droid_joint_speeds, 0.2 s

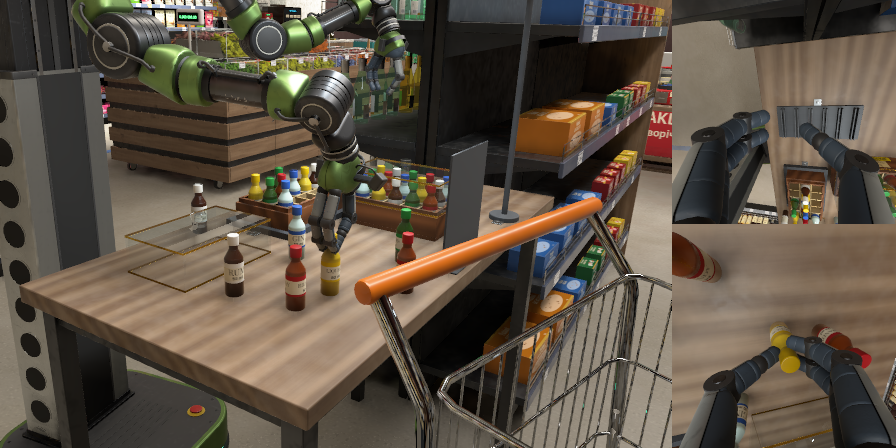R joints -3 32 53 30 -78 100, 656 -159 930, -3 -17 -98, -19 -97 18, 6, tips 0 -11 144, 12 11 145, -12 12 146. L joints 48 30 84 29 -101 121, 483 618 1101, -15 5 -99, 93 -34 -16, 32, tips 0 26 145, 12 -24 147, -12 -24 147. Torso joints 788. Base. Camera 1004 -1033 1283, -35 88 -32, 93 37 3

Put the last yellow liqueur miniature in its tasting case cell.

[-0.01, -0.07, 0.40, -0.03, -0.28, 0.17, 1.00, 0.000, 0.010, -0.003, 0.000, -0.007, -0.001, 0.000, -0.010, -0.005, 0.00, 0.00, 0.00, 0.00, 0.00, 0.00, 0.74, 0.000, 0.000, 0.000, 0.000, 0.000, 0.000, 0.000, 0.000, 0.000, 0.000, 0.000, 0.000, 0.00]
